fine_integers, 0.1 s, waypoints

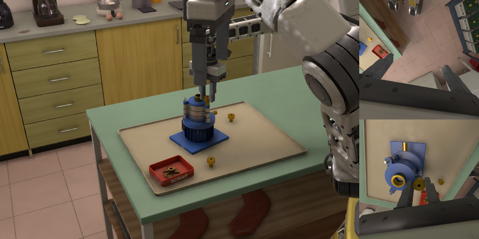R 506 -290 191, 0 0 -100, -97 26 0, 26. L 320 245 530, 0 0 -100, 0 100 0, 110. Base. Camera 110 899 804, 34 -81 -49, -93 -37 -3
50553,-28978,19081,19119,-24915,-38,2582,32033,24477,52964,11,-31415,17,11000,0,0,0

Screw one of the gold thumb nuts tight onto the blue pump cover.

50552,-28998,19151,12392,-28861,-44,1603,32062,24527,52969,10,-31412,13,11000,-13,7,0
